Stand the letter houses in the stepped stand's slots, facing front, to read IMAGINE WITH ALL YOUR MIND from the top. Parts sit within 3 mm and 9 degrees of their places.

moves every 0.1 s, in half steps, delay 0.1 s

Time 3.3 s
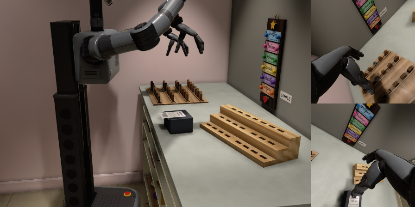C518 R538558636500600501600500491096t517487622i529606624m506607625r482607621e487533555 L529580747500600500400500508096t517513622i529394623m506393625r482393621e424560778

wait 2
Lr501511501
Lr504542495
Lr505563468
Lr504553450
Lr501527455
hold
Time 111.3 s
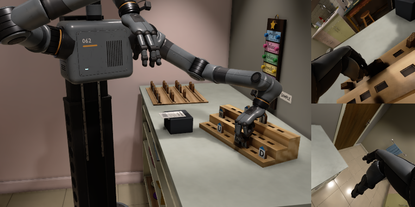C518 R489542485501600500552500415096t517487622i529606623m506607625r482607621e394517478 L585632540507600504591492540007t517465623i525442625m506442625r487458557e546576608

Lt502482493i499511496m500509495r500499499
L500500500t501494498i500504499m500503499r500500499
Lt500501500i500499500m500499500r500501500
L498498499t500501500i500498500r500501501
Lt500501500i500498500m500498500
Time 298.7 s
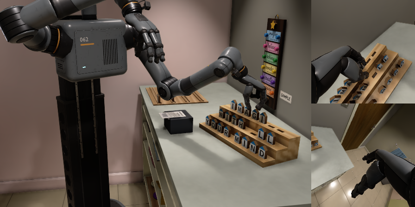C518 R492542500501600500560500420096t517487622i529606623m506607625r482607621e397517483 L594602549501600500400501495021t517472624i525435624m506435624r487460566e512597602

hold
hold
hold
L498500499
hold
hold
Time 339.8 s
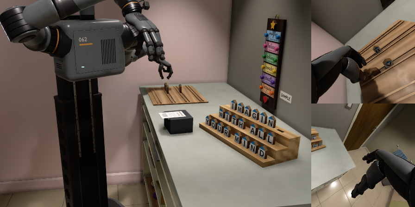C518 R491542505501600500562500422096t517487622i529606623m506607625r482607621e397517486 L511622771501600500401500485021t517472623i525435625m506434625r487460567e450576691

hold
L500502500
hold
hold
hold
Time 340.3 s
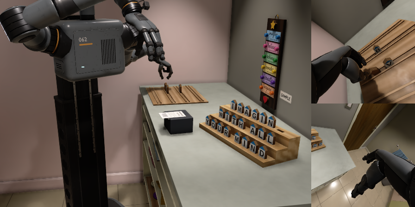C518 R491542505501600500562500422096t517487622i529606623m506607625r482607621e397517486 L511623771500600500401500485021t517472623i525435625m506434625r487460567e450576691

L502516488
L504536478
L504544478
L505540483t500498500i500503500m500503500
L504532491t500496500i500505500m500505500
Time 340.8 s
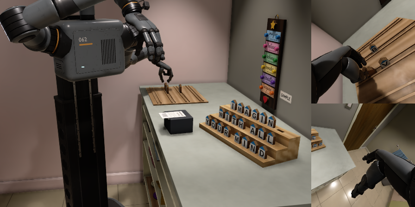C518 R491542505501600500562500422096t517487622i529606623m506607625r482607621e397517486 L512630768500600500401500485021t517472623i525435625m506434625r487460567e449580687

L501522496m500505500
L500512500t500497501i500505500m500505500
Lt500497501i500505500m500505500
Lt500496500i500505500m500505500
Lt500500499m500503500
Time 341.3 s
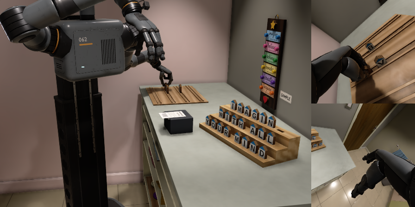C518 R491542505501600500562500422096t517487622i529606623m506607625r482607621e397517486 L513634767500600500401500485011t517468624i525441625m506441625r487460567e450581687

Lt501489497i500505498m500504498r500500499
L500496500t502479492i499509496m500508495r500500497
L500478500t503472489i499512495m500511494
L501456496500502500500i499512495r500500497
L510434485500516500500i499513495r500500497
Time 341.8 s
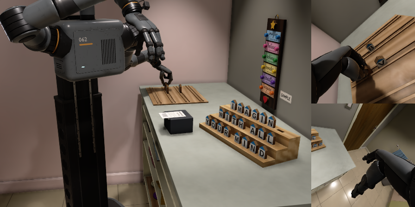C518 R491542505500600500562500422096t517487622i529606623m506607625r482607621e397517486 L513631767500600500401500485007t516466623i524442625m506443624r487459564e448580687

L524420471500534500500r500500497
L544416453500546500500r500500497
L560422435499552502500e526488516
L569434422499554502500t504475490m500512494r500499497e543502510
L576444416500556500500
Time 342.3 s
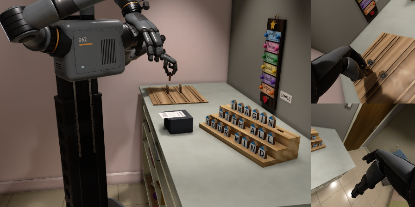C518 R491542505501600500562500422096t517487622i529606623m506607625r482607621e397517486 L523610755500600501402500521007t516466623i524442625m506442624r487459560e452576691

L578452415498556499500
L580458411498556499500r500499498
L581464409498556499500
L580470411500554500500e554480517
L572478419500548500500e552480514
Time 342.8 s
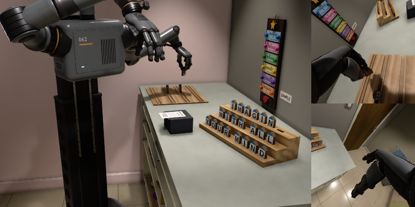C518 R491542505501600500562500422096t517487622i529606623m506607625r482607621e397517486 L544599732500600500425500566007t517466623i524442625m506443624r487458557e465572695

L559484431497540501500
L543488450498528499500
L529492469500518500500
L513496484500510500500
hold
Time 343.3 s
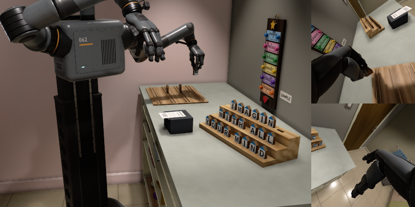C518 R491542505501600500562500422096t517487622i529606623m506607625r482607621e397517486 L557596717500600501447499585007t517466623i524442625m506443624r486458557e474569696

L500500500
hold
hold
B504500493
B511500479
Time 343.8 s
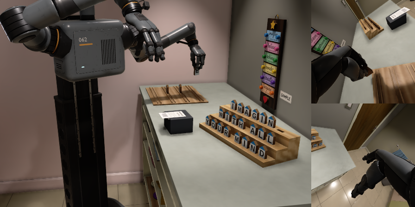C518 R491542505501600500562500421096t517487622i529606623m506607625r482607621e397517486 L557596717500600500448500585007t517466623i524442625m506443624r486458557e475569696

L501500496 B518499462
R502504490 B524499446
L504498489 B530498436
B535498429
R497500497 L500498496 B537497424
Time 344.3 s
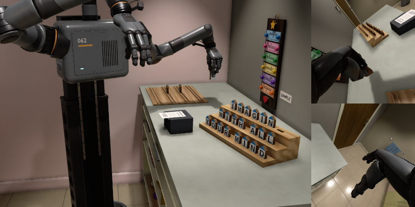C518 R479542481500600500546500411096t517487622i529606623m506607625r482607621e383517480 L583596677500600500465500594007t517466623i524442625m506443624r486458557e498570672

L499498497 B537497423
B536497424
B534497431
B530497440
B525498452
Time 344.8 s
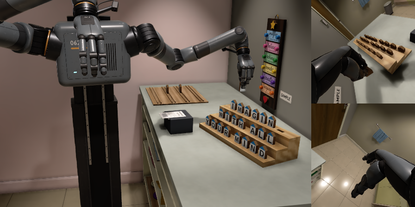C518 R453542453501600500521500402096t517487622i529606623m506607625r482607621e360517478 L605596614500600501490499600007t517466623i524442625m506443624r486458557e522570632

R500498504 L498500506 B518499467
B510499482
L500500511 B506499494
R503496508 B514499500
L500500504498500499500 B529499500
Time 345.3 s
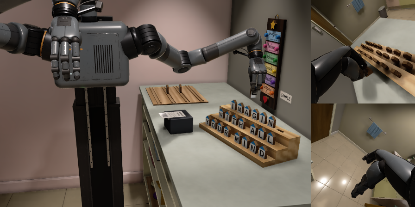C518 R445541446501600500515499401096t517487622i529606623m506607625r482607621e355517475 L608595597500600500497500600007t517466623i524442625m506443624r486458557e526569619

B543499499
B550499498
B550499498
B543499499
B528499501
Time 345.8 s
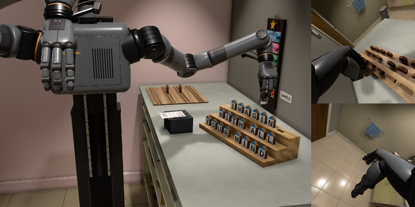C518 R448543419501600501513501401096t517487622i529606623m506607625r482607621e357517452 L612595568500600501499499600007t517466623i524442625m506443624r486458557e530570594

B511499502
hold
Lt504476491i499514494r500499500
hold
hold
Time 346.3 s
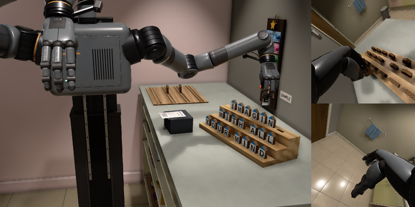C518 R449542419501600500514500401096t517487622i529606623m506607625r482607621e358517449 L612596569500600500498500600007t517466623i524443625m506443624r486457556e530570592

hold
hold
hold
hold
hold
